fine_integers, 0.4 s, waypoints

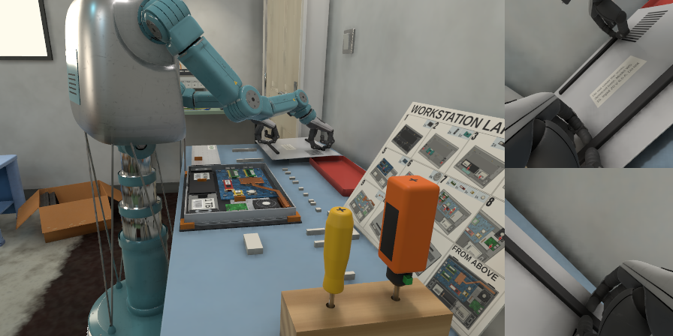R 624 -267 22, 4 -5 -100, 90 -44 5, 1, tips 18 35 106, 19 57 108, 6 45 63. L 544 -34 10, 3 -5 -100, -89 45 -5, 1, tips 18 -34 106, 18 -57 108, 6 -45 63. Base. Camera -329 -1136 348, 56 77 -30, 81 -58 0
62385,-26686,2166,26179,16254,72,130,1781,3451,10633,1861,5703,10813,631,4459,6276,54384,-3384,974,-16501,26668,-897,148,1770,-3420,10628,1842,-5680,10802,629,-4455,6296,0,0,0

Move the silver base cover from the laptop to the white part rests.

62324,-26660,2054,26179,16256,75,591,1867,3075,10761,1897,6067,10842,632,4461,6267,54276,-3307,749,-16527,26650,-854,589,1777,-3063,10638,1856,-6007,10789,629,-4458,6289,-17,-22,-1
